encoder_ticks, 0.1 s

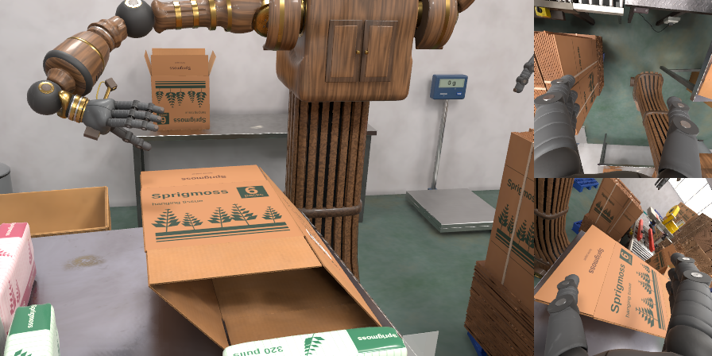R joints -31 90 62 -16 103 99, 357 -564 305, 6 94 -34, 72 19 66, 126, tips 0 -75 145, 23 74 147, 0 74 147, -23 74 147. L joints -10 141 120 133 -57 112, 435 370 421, 0 0 -100, 0 -100 0, 126, tips 0 76 145, 23 -74 147, 0 -74 147, -23 -74 147. Torso joints 840. Camera 1574 -511 669, -92 17 -37, 17 99 3
1700,3066,2755,1863,3225,3180,126,0,-75,145,23,74,147,0,74,147,-23,74,147,1933,3652,3419,3557,1396,3325,126,0,76,145,23,-74,147,0,-74,147,-23,-74,147,840

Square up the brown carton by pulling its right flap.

1715,2996,2720,1877,3256,3212,126,0,-75,145,23,74,147,0,74,147,-23,74,147,1934,3653,3418,3558,1394,3325,126,0,76,145,23,-74,147,0,-74,147,-23,-74,147,839
